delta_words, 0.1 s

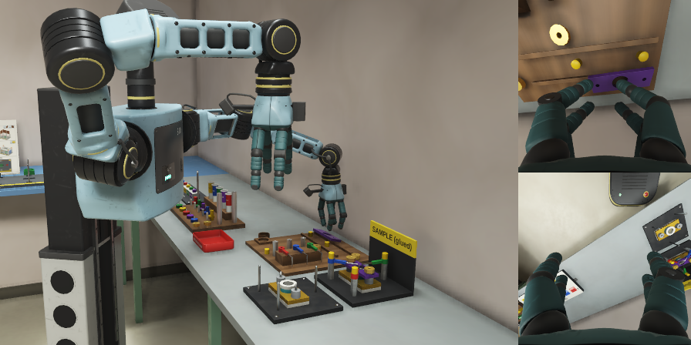R 24 185 894, 0 100 0, 16 0 99, 112, tips 19 -66 131, 19 66 131, -19 66 131, -19 -66 131. L 234 498 1636, 5 100 1, -27 0 96, 30, tips 19 23 131, 19 -23 131, -19 -23 131, -19 23 131. Base. Camera 566, 0 20 98, 100 -1 0

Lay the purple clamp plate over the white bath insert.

R right 0 tipaway 0 L right 16 down 11 away 37 tipaway 1 ccw 9 open 1t500500500i500500500m500500500r500499500 B500500500
